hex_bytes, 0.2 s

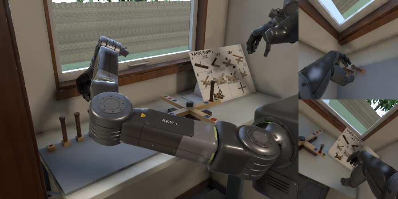R 477 223 1100, 0 100 1, -59 0 81, 58, tips 15 10 124, 21 83 125, 4 83 125, -12 83 122, -27 86 109. L -208 347 869, 1 100 0, 82 -1 -57, 35, tips 15 -22 125, 24 -72 126, 7 -71 125, -10 -40 66, -22 -39 59. Base. Camera 1406, 0 37 93, 100 1 0

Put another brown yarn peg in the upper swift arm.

8008008008008008006658008008008008008008008008008008008008008008005F26C78208067F27B7A3B800800800800800800800800800800800800800800800800800800
